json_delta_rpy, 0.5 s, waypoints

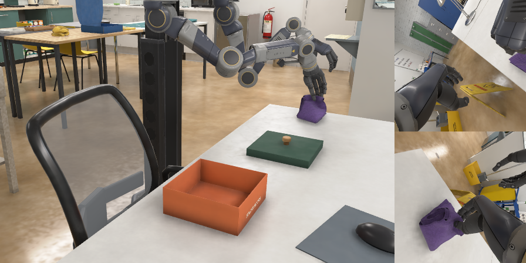R 524 233 85, 37 -3 -93, -29 95 -15, 4, tips 16 36 125, 21 57 126, 4 54 127, -13 47 121, -27 49 109. L 478 416 172, 12 31 -94, -99 -4 -14, 46, tips 15 -17 124, 21 -77 126, 4 -77 125, -13 -78 122, -28 -80 109. Base. Camera 1144 -1313 504, -59 74 -34, 78 63 2

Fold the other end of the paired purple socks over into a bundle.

{"right": {"position": {"x": -8.2, "y": 35.8, "z": -39.4}, "rotation": {"roll": -1.9, "pitch": -0.8, "yaw": 8.6}, "grip": 0.00, "thumb": {"thumb_x": -0.2, "thumb_y": 18.2, "thumb_z": -6.4}, "index": {"index_x": -0.4, "index_y": -9.4, "index_z": -3.3}, "middle": {"middle_x": 0.7, "middle_y": -7.3, "middle_z": -3.5}, "ring": {"ring_x": 0.2, "ring_y": 0.3, "ring_z": -0.3}, "little": {"little_x": -0.6, "little_y": 0.1, "little_z": -0.1}}, "left": {"position": {"x": 0.1, "y": -0.3, "z": 0.1}, "grip": 0.47, "thumb": {"thumb_x": -0.2, "thumb_y": 0.6, "thumb_z": -0.3}, "index": {"index_x": 0.0, "index_y": -0.1, "index_z": 0.0}, "middle": {"middle_x": 0.0, "middle_y": -0.1, "middle_z": 0.0}, "ring": {"ring_x": -0.3, "ring_y": -0.3, "ring_z": -0.1}, "little": {"little_x": 0.5, "little_y": 0.3, "little_z": -0.2}}}
